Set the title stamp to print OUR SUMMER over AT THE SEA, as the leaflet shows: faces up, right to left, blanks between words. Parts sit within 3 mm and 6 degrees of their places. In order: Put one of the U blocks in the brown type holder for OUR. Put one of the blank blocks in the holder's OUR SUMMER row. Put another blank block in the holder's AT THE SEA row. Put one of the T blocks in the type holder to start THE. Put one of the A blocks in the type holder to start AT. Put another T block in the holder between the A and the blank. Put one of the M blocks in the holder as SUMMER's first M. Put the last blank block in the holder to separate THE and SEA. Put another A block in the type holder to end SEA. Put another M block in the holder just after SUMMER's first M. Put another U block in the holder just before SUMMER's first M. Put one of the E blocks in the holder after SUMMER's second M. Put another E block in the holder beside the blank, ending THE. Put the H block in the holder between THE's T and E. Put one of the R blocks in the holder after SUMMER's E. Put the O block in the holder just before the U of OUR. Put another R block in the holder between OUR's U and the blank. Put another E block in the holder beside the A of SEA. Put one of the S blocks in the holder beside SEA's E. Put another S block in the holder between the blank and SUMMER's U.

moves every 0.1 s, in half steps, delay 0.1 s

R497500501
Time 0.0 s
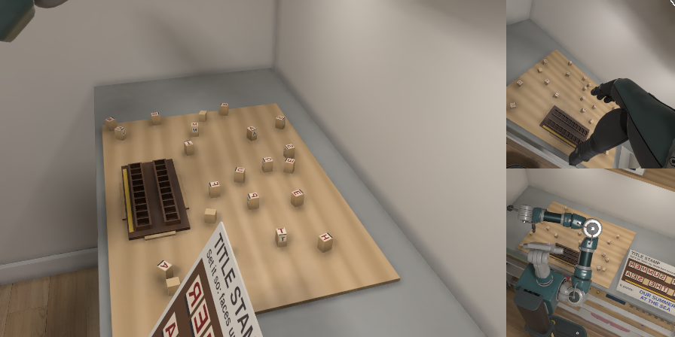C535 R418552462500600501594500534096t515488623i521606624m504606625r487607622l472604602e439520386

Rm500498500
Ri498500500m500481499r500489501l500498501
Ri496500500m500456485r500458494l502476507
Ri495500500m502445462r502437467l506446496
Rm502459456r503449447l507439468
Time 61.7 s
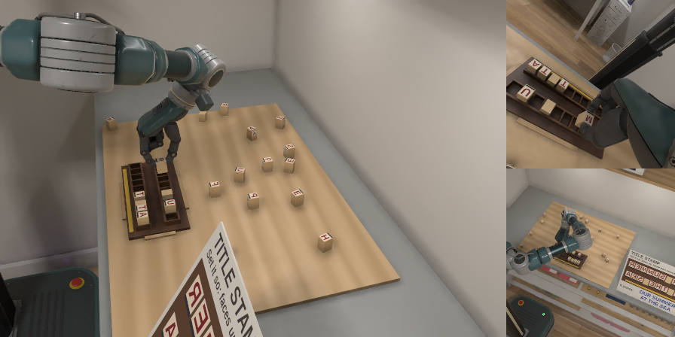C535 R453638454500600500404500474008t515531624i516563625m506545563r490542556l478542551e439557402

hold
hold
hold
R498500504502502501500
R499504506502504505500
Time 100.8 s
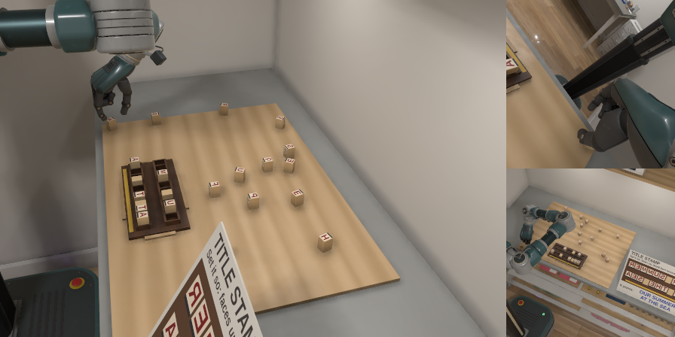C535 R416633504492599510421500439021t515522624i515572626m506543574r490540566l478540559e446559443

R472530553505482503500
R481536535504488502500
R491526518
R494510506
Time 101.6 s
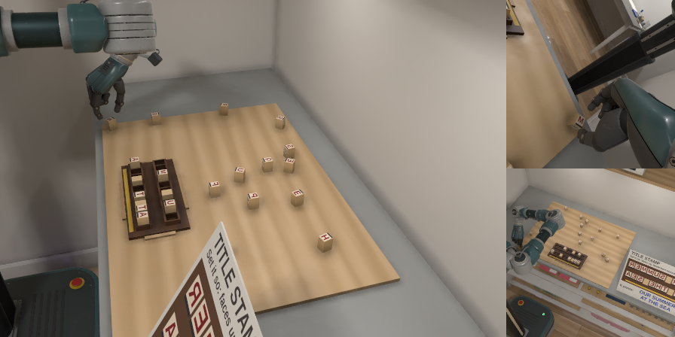C535 R409641517488598512431500428021t515522624i515572626m506543574r490540566l478540559e443566458

R500518500500498500500t500501500i500497500
R497524501t500505500i500493500
R497526501
R498520499t500504500i500493499
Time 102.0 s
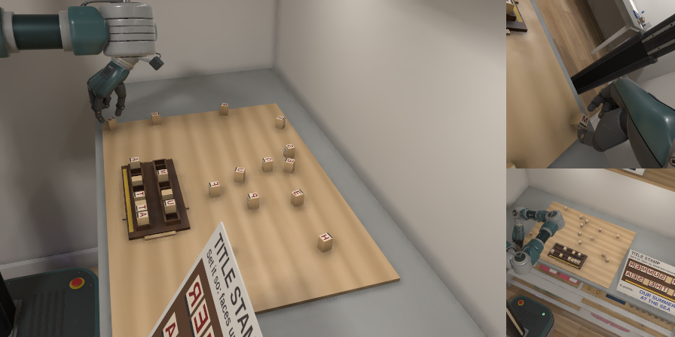C535 R409644517487598512431500427018t515523624i515570626m506543574r490540566l478540559e443568459

R497510501t500504500i501493499
Rt500504500i501494500
R499500502t500504500
R500498500t500503499i500497499
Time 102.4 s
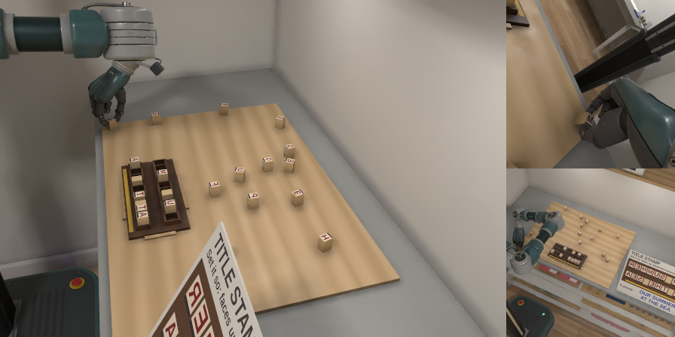C535 R409647517487598512431500427010t515528624i516562626m506543574r490540566l478540559e443570459

R498496499t501508498i501492497m500500498r500500498l501500498
R497484501t501513496i502487495m500500497r500500497
R497470501l501500497
R501460498500496500500t501515496i502487496m500500497r500500497
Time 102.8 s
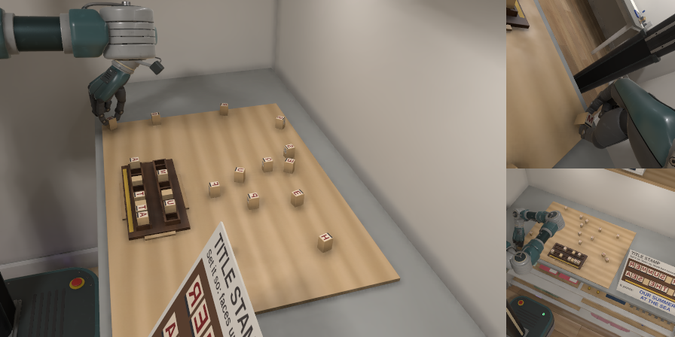C535 R409646517487598512431500427009t515529624i516561625m506544573r490540564l479540558e443569459

R504452493500490500500m500500497r500500497l500500498
R511448483500478500500m500500497l500500498
R521450473498462499500i502486495m500500497r500500497l500500498
R531460460498444499500
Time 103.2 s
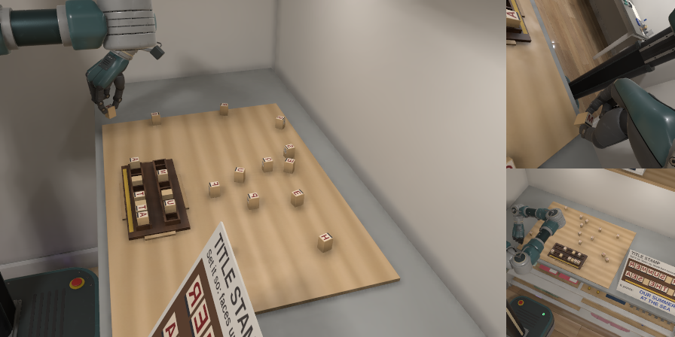C535 R411636515486598512438500422008t515530624i516561625m506544569r490540561l479540555e444563457

R538472450500430500500m500500497r500501497l500501498
R544484444499422502500
R545494442497420501500m500500497l500501498e502470479
R545498442498420499500
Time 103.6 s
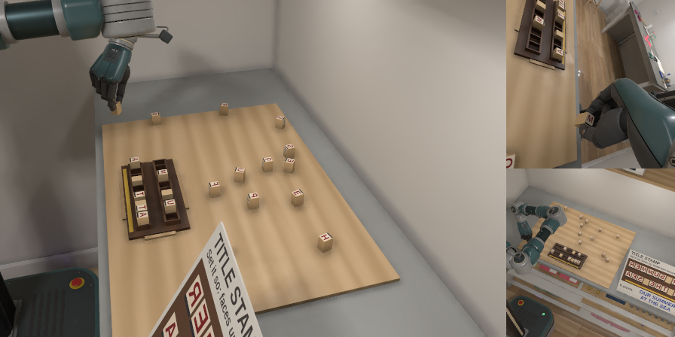C535 R420629503482598502490501401008t515529624i516561625m507544565r490541558l479541553e444555453

R544500444499422497500t502514496m500501498r500501499l500501498
R542500443498422499500
R542500443500420500500e498452453
R542502443500420500500r499501499e493438449
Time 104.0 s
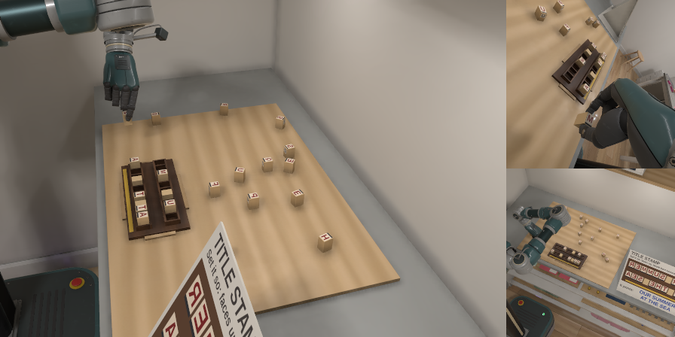C535 R429629491484598493540500408009t515529624i516561625m507545563r490541557l478542551e445550447

R542500443498420499500e493448433
R540498442498422499500e494476410
R540498442500422500500e489486390
R540500442500422500500e479486378
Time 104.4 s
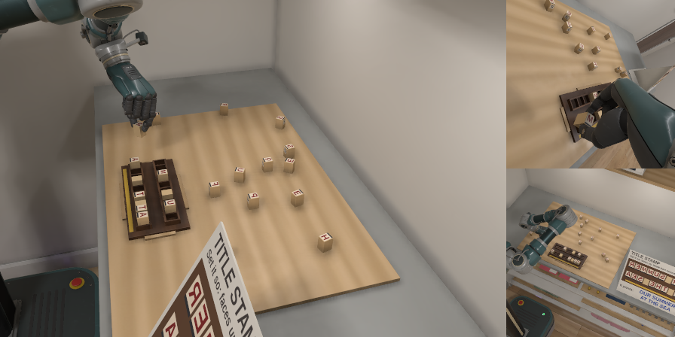C535 R439629478490598485585500447009t516529624i516561625m507545563r490542556l478542551e443540432

R537500445500422500500e469514354
R533506452501428498500e460548342
R528518456501438498500e451564355
R520526467500456500500e456558397
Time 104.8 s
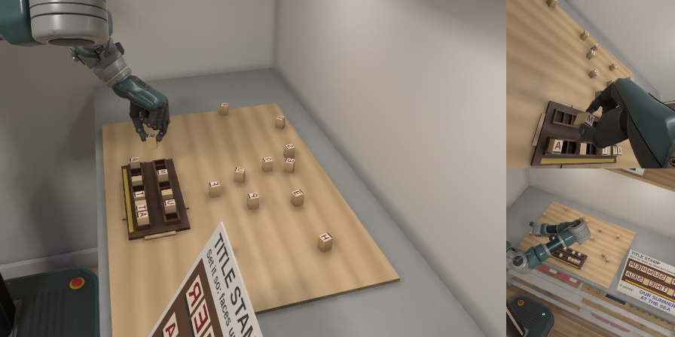C535 R449630465501598482600500508009t516529624i516561625m507545563r490542556l478542551e434547395

R513528480500472500500e466550432
R509522491501484498500e479534464
hold
hold
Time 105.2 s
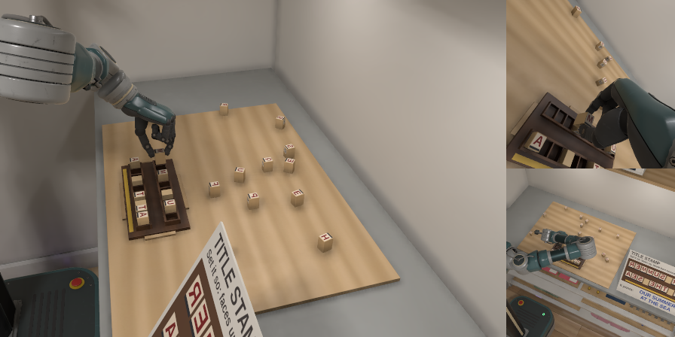C535 R452635460505598483596500527009t516529624i516561625m507545563r490542556l478542551e430554386

hold
R496500500
R495502502500502500500
R494506503500504500500
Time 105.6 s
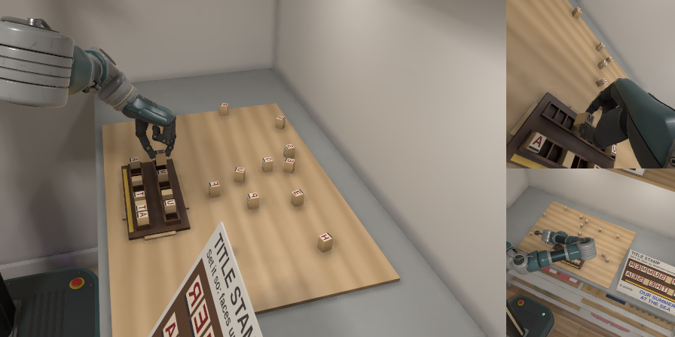C535 R452635460505598483596500527009t516529624i516561625m507545563r490542556l478542551e430554386

R495508504
R496510503
R497510501
R497510501
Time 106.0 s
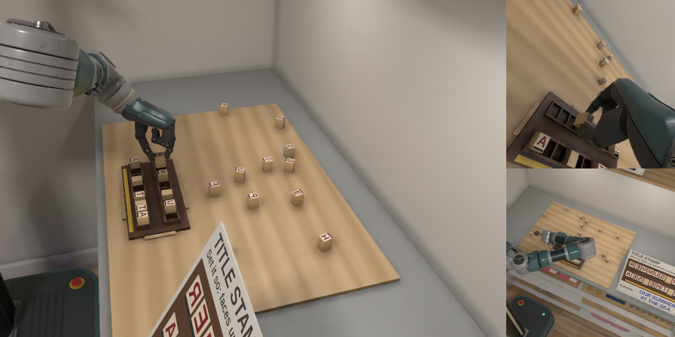C535 R451638461505598483597500525009t516529624i516561625m507545563r490542556l478542551e431555387

R496512503
R496512503
R499510502
R499510502
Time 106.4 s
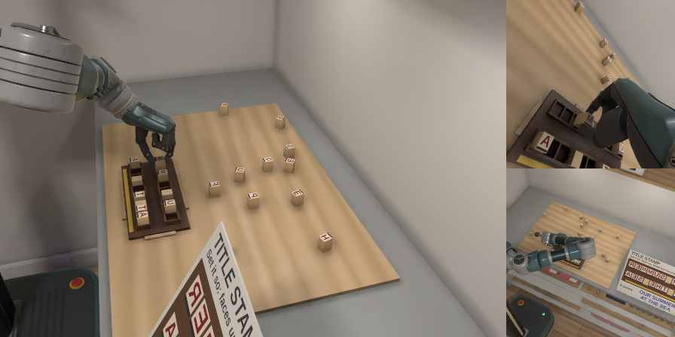C535 R451640461505598483597500525009t516529624i516561625m507545563r490542556l478542551e431557388

R497510501
R497510501
R497510501
R499510502
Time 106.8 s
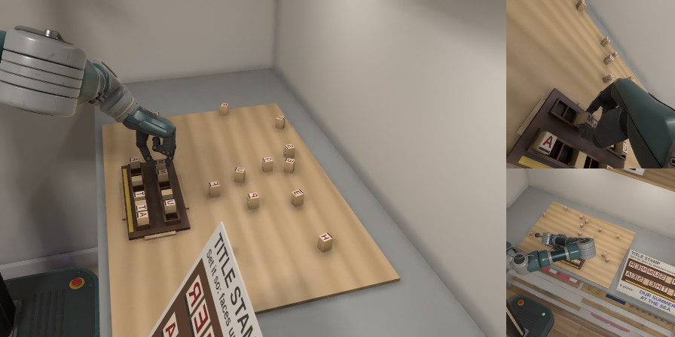C535 R451642461505598483597500525009t516529624i516561625m507545563r490542556l478542551e432558388

R497510501
R497510501
R497512501e497518496
R496510503
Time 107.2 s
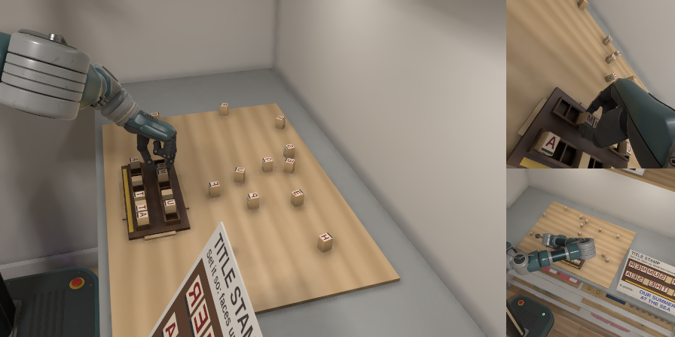C535 R451645461505598483597500525009t516529624i516561625m507545563r490542556l478542551e432559389

hold
R497498501
hold
hold
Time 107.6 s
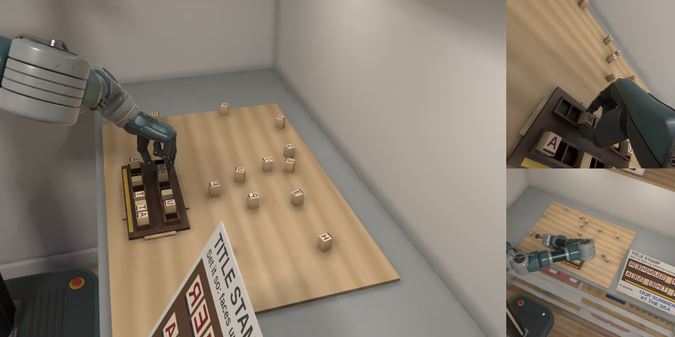C535 R451645461505598483597500525009t515530624i516561625m507545563r490542556l478542551e432561388

R497500501
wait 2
Rt501508498i501492498
Rt500501500i500499500
Rt500499500i500501500
Rt500498500i500501500
Rt500498500i500502500
Rt500497500i500502500
Ri500503500
Rt500499500i500503500m500499503r500499502l500499502
Rm500499507r500499504l500499503
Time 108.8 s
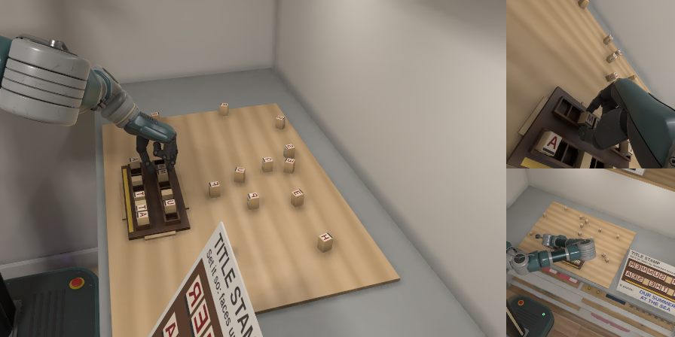C535 R451645461505598483597500525015t515525624i516566626m507545564r490542556l478542551e432561388

Ri500502500m500498507l501498506
R499492502t500496500i499505500m500500506r500499506l500499504
R499478502m500500505l500500502
R502466501t500497500m500500502r500499505l500500502
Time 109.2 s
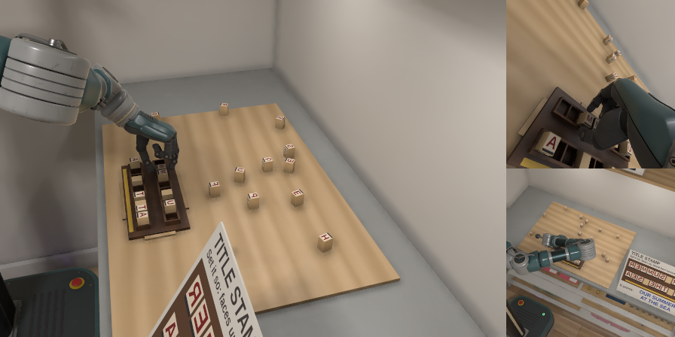C535 R452643461505598483597500525019t515523624i515571626m507543572r490540563l478540556e432560388

R506462501500502500500m500500502r500500502
R522464501503508499500r500500502
R545472501506516501500l501500502
R569480498508524502500
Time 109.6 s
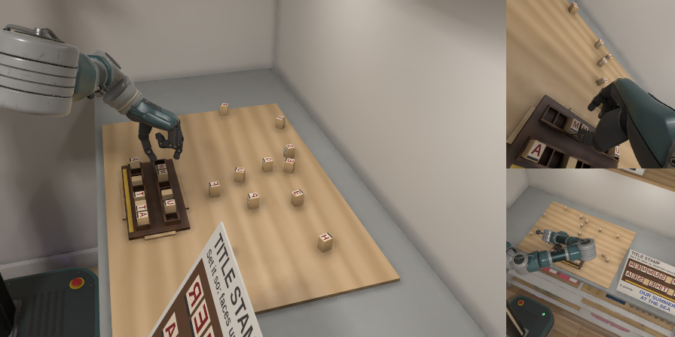C535 R457636461503599485598499519021t515522624i515572626m507543574r490540566l478540558e430556386

R591486499511530501500e505490507
R603490499512534499500l500499501e512496520
R607494499512536499500e516500525
R598502498512534499500e519508528
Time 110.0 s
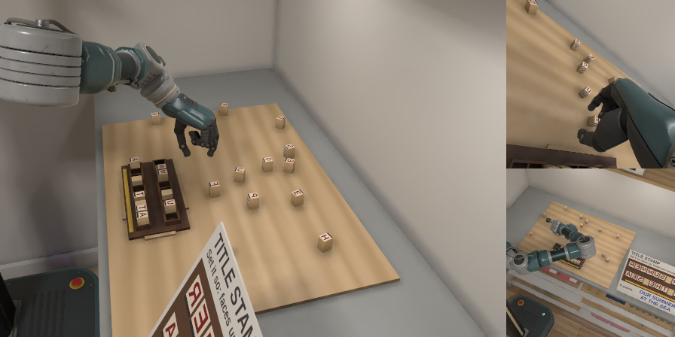C535 R479634460499600493600500495021t515522624i515572626m507543574r490540566l478539560e433555390

R585514498511530497500e520512531
R564526498508524498500e517518527
R543532500504516497500
R522526501502508496500
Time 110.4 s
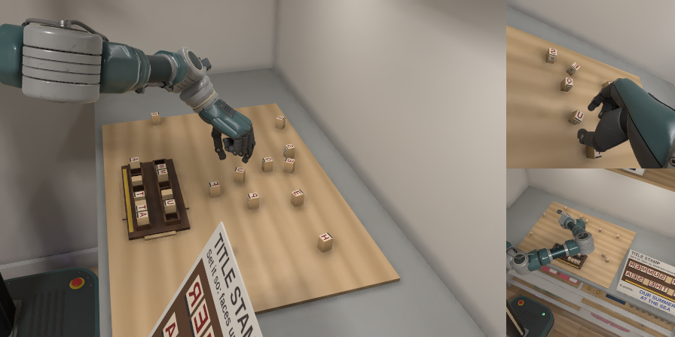C535 R494639460499600499597501477021t515522624i515572626m507543574r490540566l478539560e437558397

R507514499
hold
hold
hold
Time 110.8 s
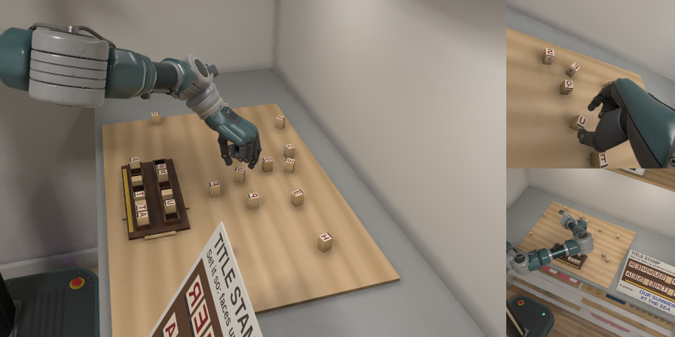C535 R495641460500600500597500476021t515522624i515572626m507543574r490540566l478539560e437560397

R496508503
R495518502t500503500i500496500
R495522502t500505500i500494500
R497522501500498500500i500494500
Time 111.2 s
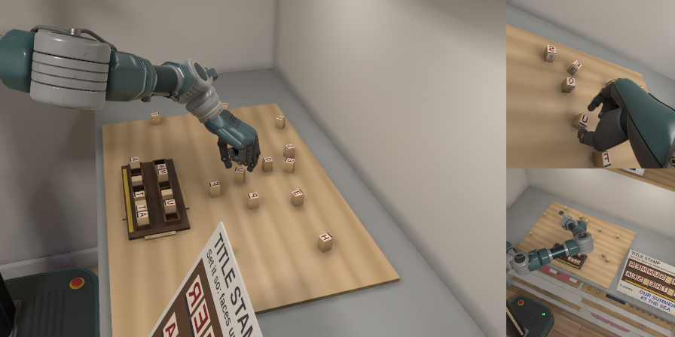C535 R495644460500600500597500476019t515523624i515570626m507543574r490540566l478539560e437561398

R497516501t500504500i500493500
R497506501t500504500i501494500
Rt500504500i501493500
Rt500504500
